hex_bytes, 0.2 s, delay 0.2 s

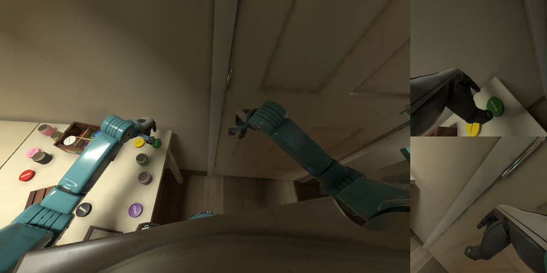R 137 478 341, 0 100 1, -6 -1 100, 33, tips 16 14 124, 15 79 125, 6 44 74. L -238 549 357, 0 100 0, -6 0 -100, 34, tips 15 -13 124, 15 -80 125, 6 -44 74. Base. Head -9 57. Camera 620, 0 84 54, 100 0 0

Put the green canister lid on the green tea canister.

800800800800800800A8F800800800800800800800800800800800800800800800A4B800800800800800800800800800800800800800800
